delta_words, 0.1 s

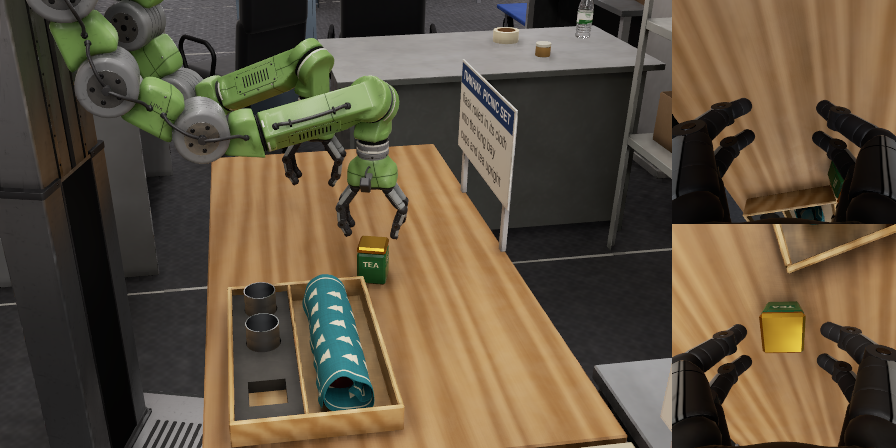R 57 692 1349, 0 100 0, -98 0 18, 72, tips 18 -44 146, 18 44 147, -18 44 146, -18 -44 147. L -59 680 1570, 0 100 0, 99 0 -15, 63, tips 18 39 147, 18 -40 147, -18 -40 147, -18 40 147. Base. Camera 806, -1 45 89, 100 2 0

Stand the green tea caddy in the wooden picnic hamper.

R down 5 close 1t500502500i500498500m500498500r500502500 L right 0 tipaway 0 close 1t500501500i500500500m500500500r500500500 B500500500
